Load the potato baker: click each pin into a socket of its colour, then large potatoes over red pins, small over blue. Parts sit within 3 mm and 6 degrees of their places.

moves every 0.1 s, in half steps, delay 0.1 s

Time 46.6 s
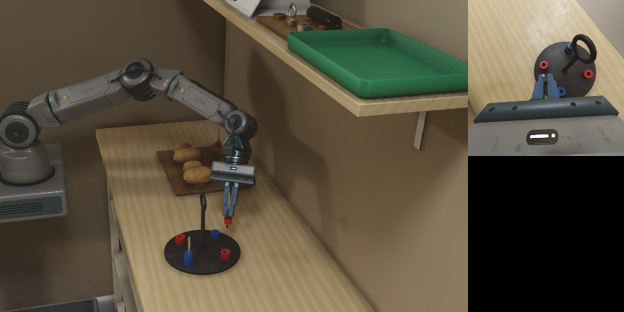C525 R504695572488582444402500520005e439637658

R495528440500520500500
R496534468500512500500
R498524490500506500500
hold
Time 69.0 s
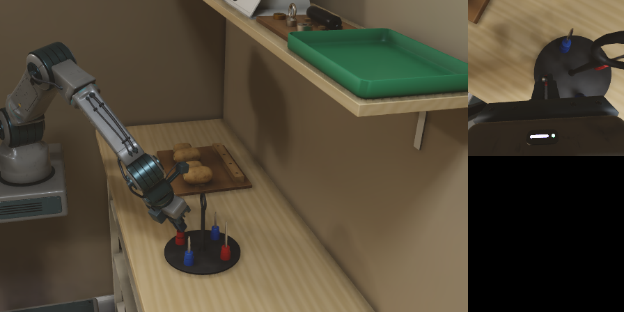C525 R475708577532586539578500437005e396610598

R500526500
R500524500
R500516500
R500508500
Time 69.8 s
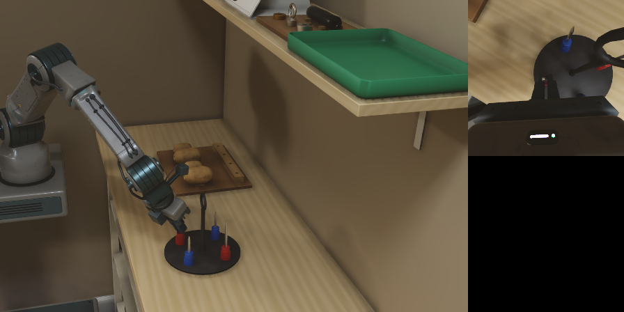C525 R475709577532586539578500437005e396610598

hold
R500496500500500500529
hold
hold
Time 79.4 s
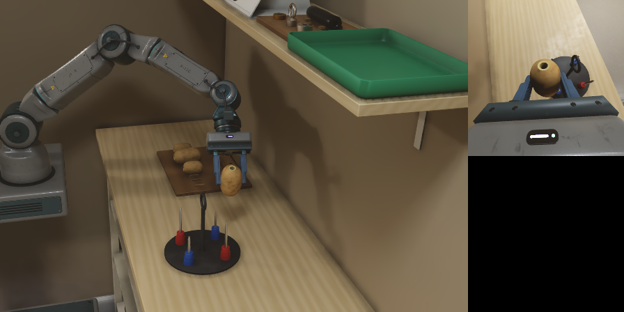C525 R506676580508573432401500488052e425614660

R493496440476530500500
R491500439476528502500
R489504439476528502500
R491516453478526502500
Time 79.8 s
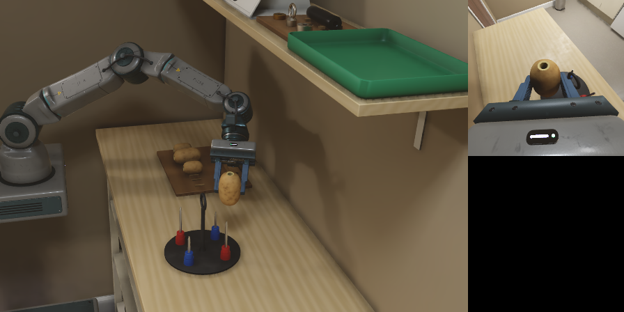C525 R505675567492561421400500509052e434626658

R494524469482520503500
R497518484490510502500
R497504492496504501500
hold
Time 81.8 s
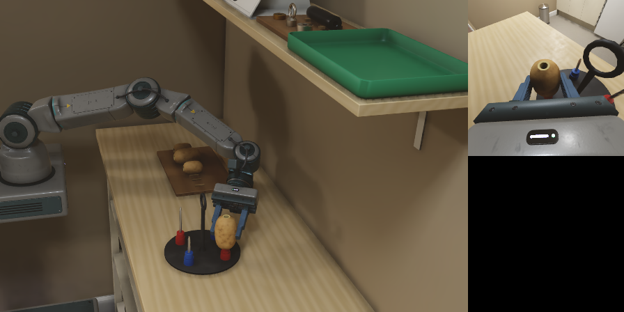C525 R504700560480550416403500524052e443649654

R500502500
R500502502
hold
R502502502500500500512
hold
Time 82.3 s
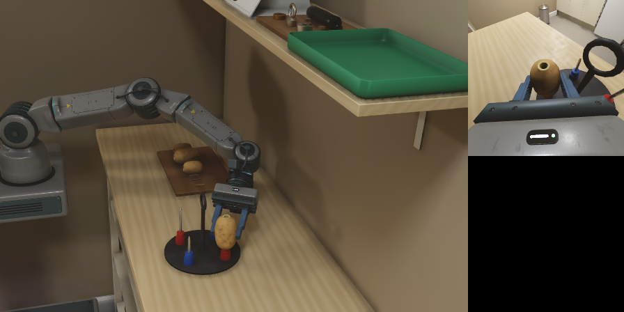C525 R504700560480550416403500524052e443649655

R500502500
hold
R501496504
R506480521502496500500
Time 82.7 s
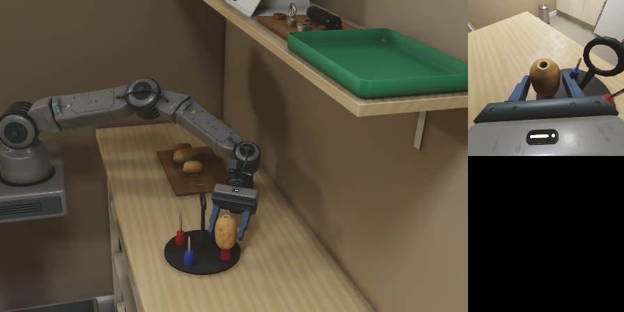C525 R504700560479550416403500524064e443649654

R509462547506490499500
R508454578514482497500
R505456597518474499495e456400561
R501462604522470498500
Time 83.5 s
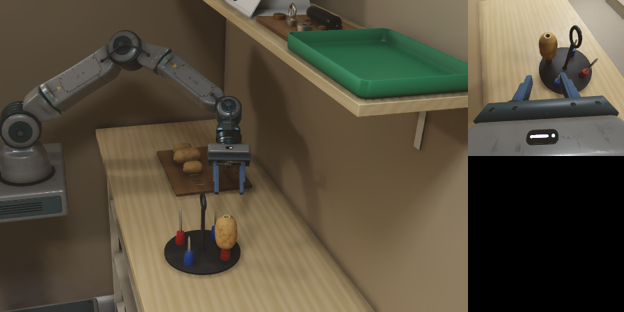C525 R505687593507568427400500490054e428619672

R495484584519466505500
R492488581519466505500
R490492577518464507500
R483494572518464507500
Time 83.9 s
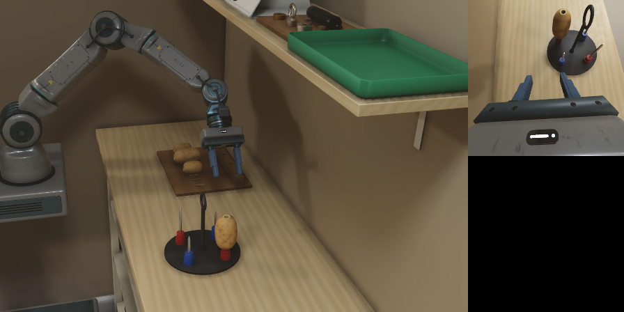C525 R504684610522577440406500466054e416606673

R480496571516464507500
R478500569516464507500
R475504565514464510500
R473506562514464510500
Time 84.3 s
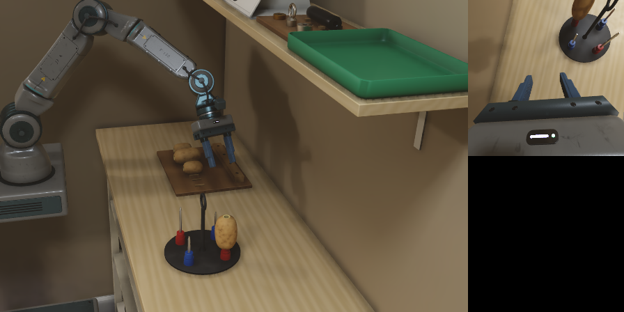C525 R500683625531584456418500442054e406596670

R470508560512464510500
R467512555512464512500
R465516551510464512500
R464518547508462511500
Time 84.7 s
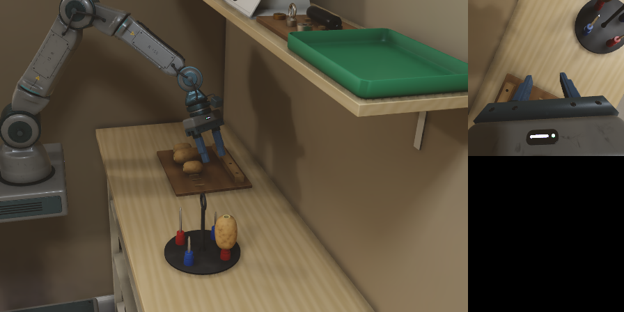C525 R493685637533590472436500423054e398590665

R462516548508462511500
R462514548508462513500
R462516548506462513500
R464514547504462511500
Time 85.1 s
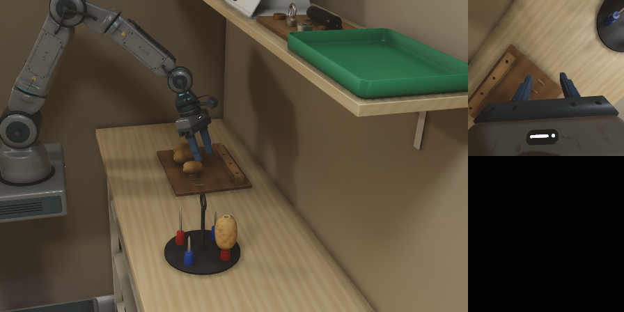C525 R485689647532594486460500408054e393587660

R464514547504462511500
R461512544504462511500
R461512544502462512500
R460510546502462512500
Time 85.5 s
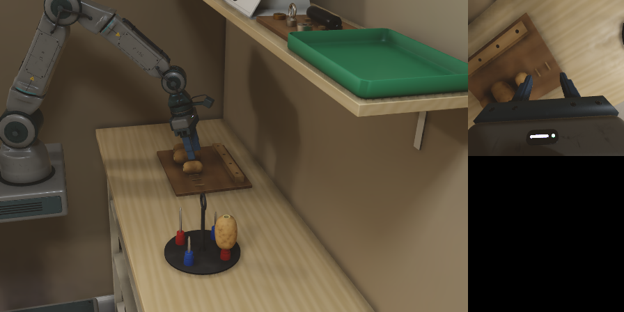C525 R477692657526596496487500401054e390585657

R462510548502462512500
R464514545500462512500
R467520545498462511500
R479528538497464509500
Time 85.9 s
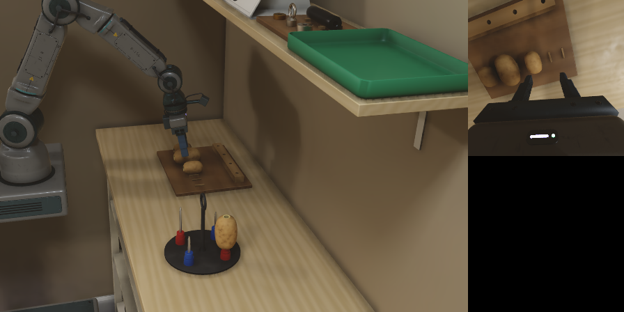C525 R470694666518598502515500401054e388585657

R489532530499470508500
R497524517501482504500
R501510504500494502500
hold
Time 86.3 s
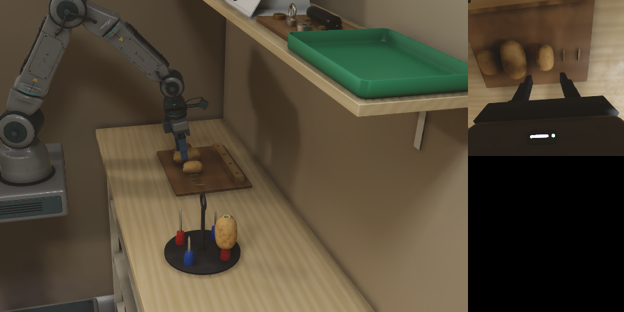C525 R468700672513599505532500405054e392586657

hold
R515508505496500513500
R528514509491500526500
R535522512488500533500
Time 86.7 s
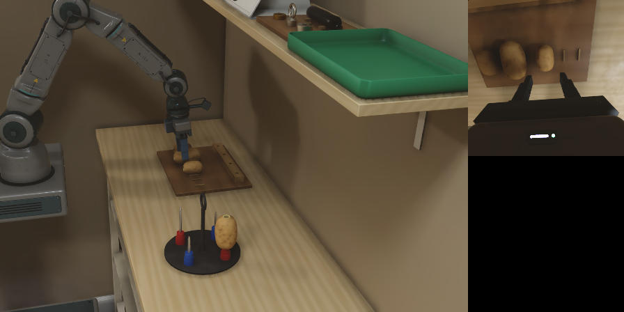C525 R469701672507600503532500405054e394588658

R528522511488500533500
R521522506488500535500
R518528507490500534500
R511536504490500534500
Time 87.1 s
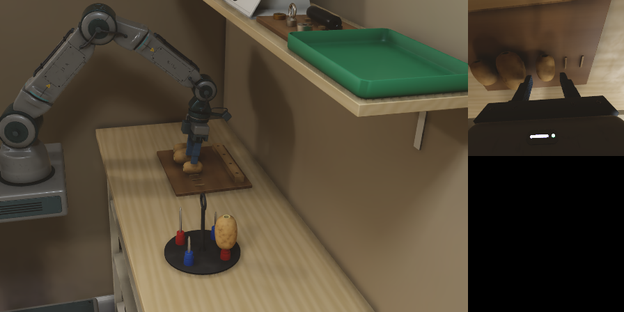C525 R475705674482598494532500405054e411599662

R502538502489500530500
R496536499492500522500
R491532497496500513500
R493518497
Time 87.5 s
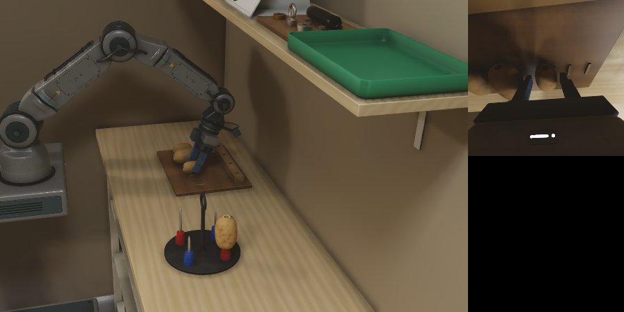C525 R475713674464592488532500405054e423611666

hold
hold
R500500498500500500495
hold
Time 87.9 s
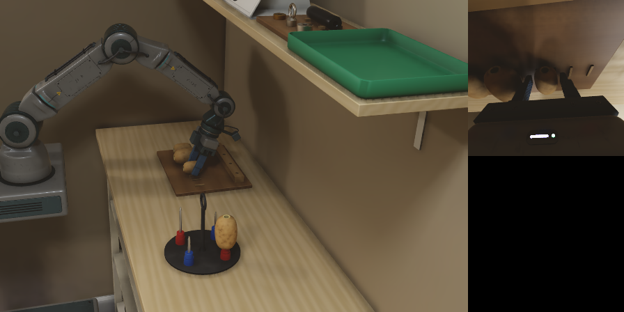C525 R475715674463592488532500405053e424613666

R500500500500500500495
hold
R500500500500500500495
hold
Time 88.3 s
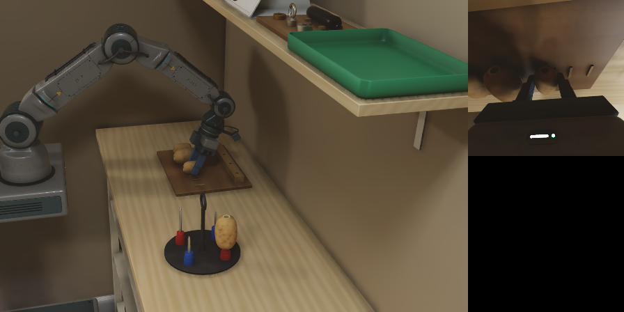C525 R475715674463592488532500405041e424613666

R500500500500500500495
hold
R500500500500500500495
R500500500500500500504
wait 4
R501472494501500496500
R503446483501498494500
R504432455504496487500
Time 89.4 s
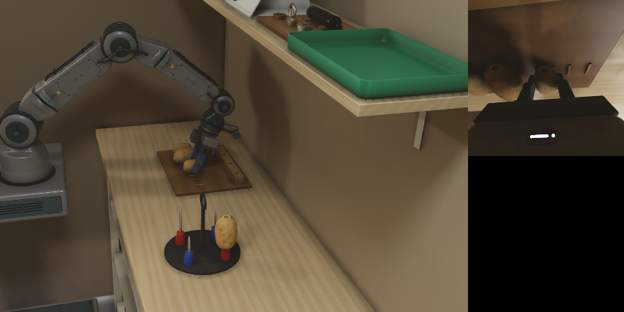C525 R475711673464593488532500405041e423612665

R507436428507496482500
R508444409508496478500
R509452403508496476500
R510460401509496474500
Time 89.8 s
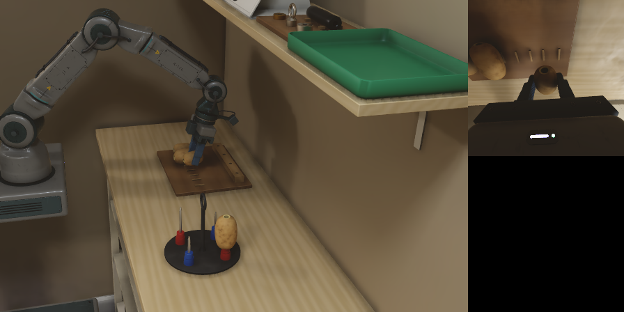C525 R476699658477597492535500406041e414601658

R512462398511496474500
R510464397511494472500
R508464399511494470500
R504466400512494467500
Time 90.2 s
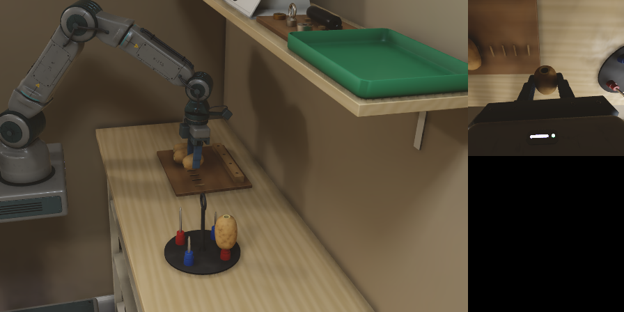C525 R479691636497600499538500408041e403593647

R502468398514496467500
R500470400516496467500
R499472405516494465500
R495474407516494465500
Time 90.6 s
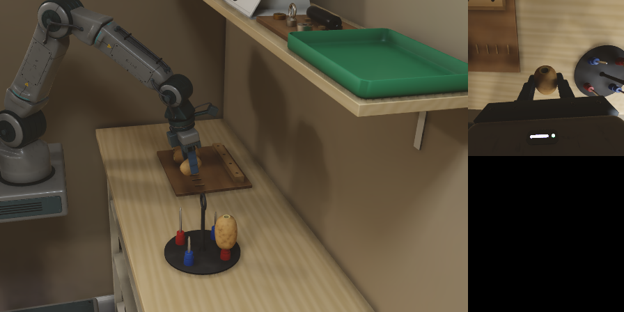C525 R479684615521597510542500409041e393589637

R491476408516496465500
R490478412518496466500
R490478414518494466500
R492482414518494464500
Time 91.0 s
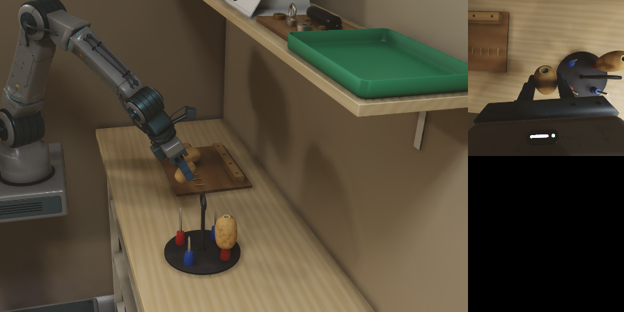C525 R477679597543587522545501411041e385588625

R494486414518496464500
R498492413518496466500
R506498411518496466500e483550406
R519512413518496466500
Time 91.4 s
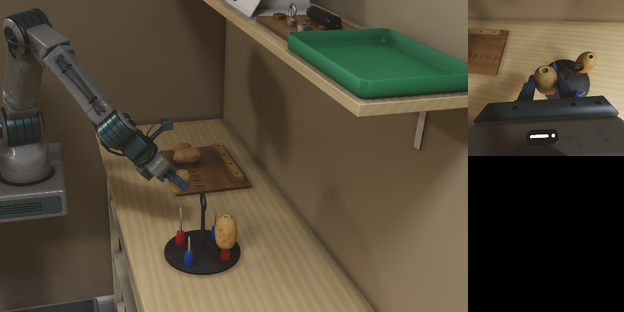C525 R476677578562571534548500412041e380593610

R527522416518496466500
R533534425518496466500
R533542435517498470500
R524544453512500477500
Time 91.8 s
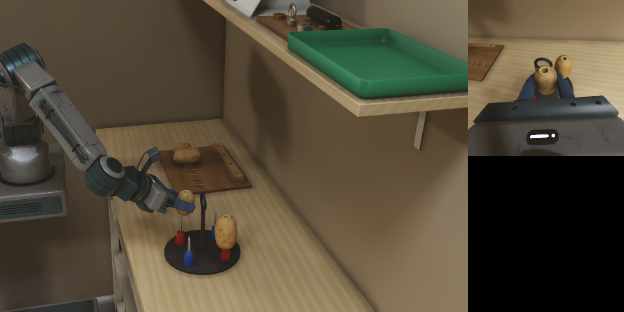C525 R481683561575549545551500414041e379609589

R516538475509500484500
R506522491
R502508498
hold
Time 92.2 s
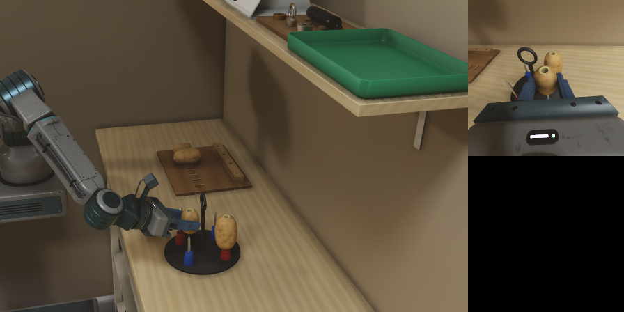C525 R484689556579539547551500414041e380622579

hold
R500508500
R500518500
R500522500
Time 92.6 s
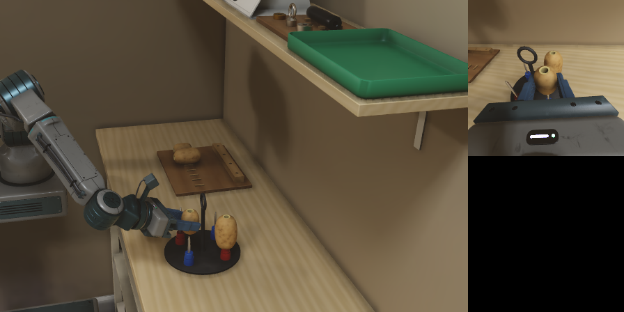C525 R484690556579539547551500414041e381622579

R500522500
R500526500
R500532500
R500540500
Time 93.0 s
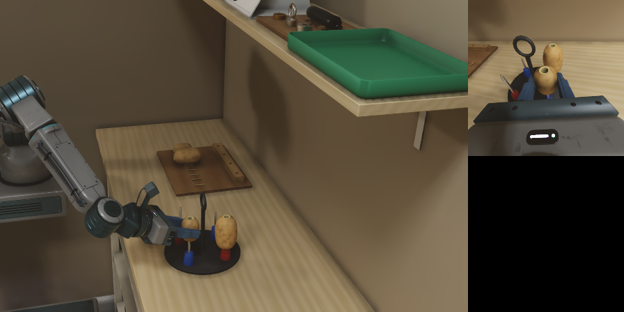C525 R484696556579539547551500414041e381625577

R500542502
R500534502
R500522500
hold
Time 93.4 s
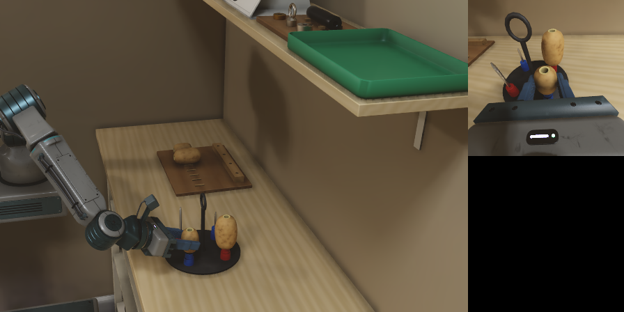C525 R484703556579539547551500414041e382630575

hold
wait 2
R498500502
hold
R498500500500500500512
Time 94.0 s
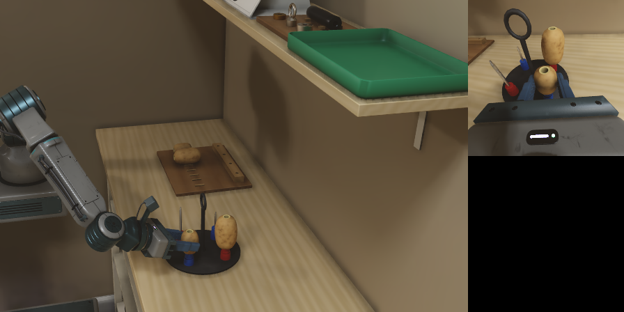C525 R484704556579539547551500414041e382630574

hold
R500500500
hold
R498498500
R482482491498500502500
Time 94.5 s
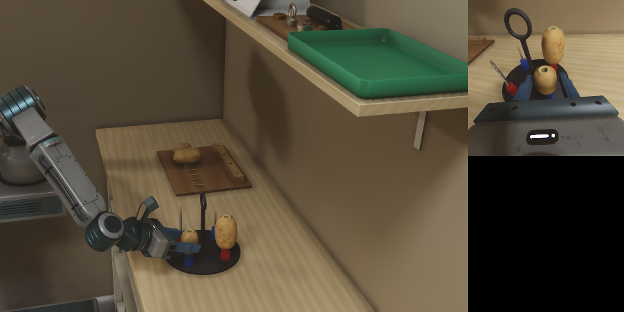C525 R484704556579539547551500414053e382630574

R464460482497500505500
R452434484494502511500
R450422495491504518496
R457420522487504521500
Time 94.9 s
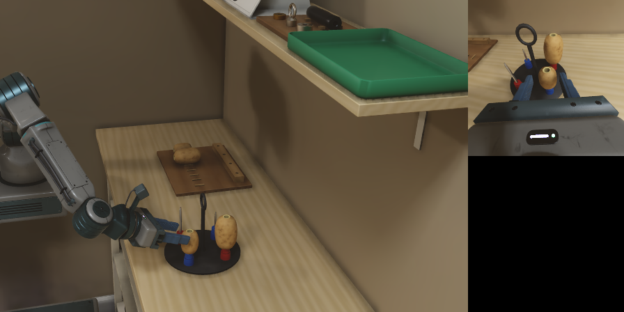C525 R476694553577545545550500414053e378623577

R464430549488502523500
R476454578488502523500
R485478596486504523500
R491494605486504525500
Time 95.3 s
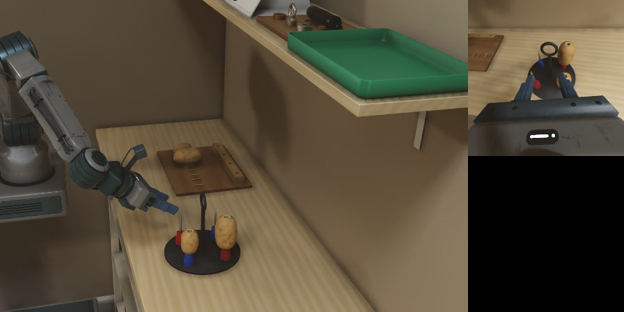C525 R470682565570561538548500412049e375603593

R493502607488504525500
R493508605488504525500
R495510605488504525500
R497512606488504525500
